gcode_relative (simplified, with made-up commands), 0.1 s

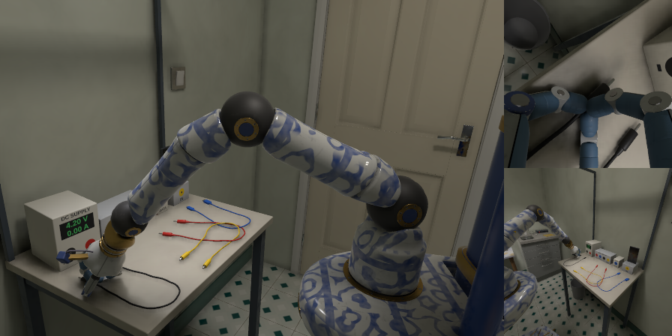R 723 -10 7, 53 -19 -83, 9 -96 27, 2, tips 0 -9 133, 6 4 130, -9 6 133. Base. Camera 288 668 564, 8 -94 -33, -99 -11 5

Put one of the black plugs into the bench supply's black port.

G91 G1 X0.6 Y-0.7 Z5.5 A-0.3 B-0.7 C-0.2 S0.0
M100 (thumb) 0.0 1.4 -0.9
M100 (index) -1.6 -0.9 -1.2
M100 (middle) 1.2 -0.9 -0.9
